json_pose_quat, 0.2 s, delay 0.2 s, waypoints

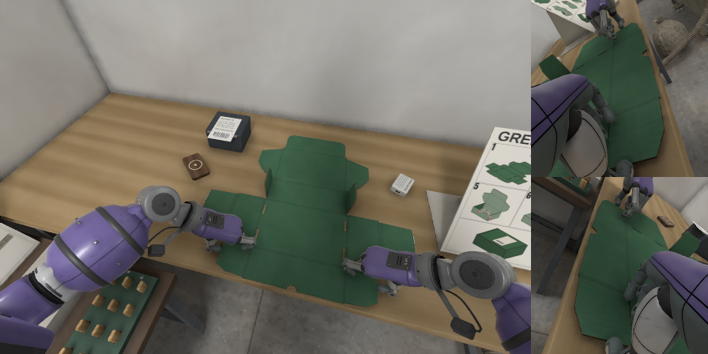R 372 -153 3, 3 10 -99, 25 96 11, 32, tips 15 14 107, 16 78 108, 6 44 75, -10 40 66. L 371 158 3, 3 -11 -99, -26 96 -11, 32, tips 16 -14 107, 16 -78 108, 6 -44 75, -10 -40 66. Base. Camera 144 19 573, 63 16 -76, 24 -97 0
{"right": {"position": [0.372, -0.153, 0.003], "rotation": [0.006, 0.129, 0.990, 0.053], "gripper": 0.032, "thumb": [0.015, 0.014, 0.107], "index": [0.016, 0.078, 0.108], "middle": [0.006, 0.044, 0.075], "ring": [-0.010, 0.040, 0.066]}, "left": {"position": [0.371, 0.158, 0.003], "rotation": [0.007, -0.131, 0.990, -0.054], "gripper": 0.032, "thumb": [0.016, -0.014, 0.107], "index": [0.016, -0.078, 0.108], "middle": [0.006, -0.044, 0.075], "ring": [-0.010, -0.040, 0.066]}, "base": [0.000, 0.000, 0.000]}

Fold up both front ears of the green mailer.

{"right": {"position": [0.370, -0.149, 0.017], "rotation": [0.011, 0.129, 0.988, 0.083], "gripper": 0.031, "thumb": [0.016, 0.016, 0.107]}, "left": {"position": [0.370, 0.155, 0.016], "rotation": [0.005, -0.132, 0.990, -0.053], "gripper": 0.031, "thumb": [0.016, -0.015, 0.107]}}
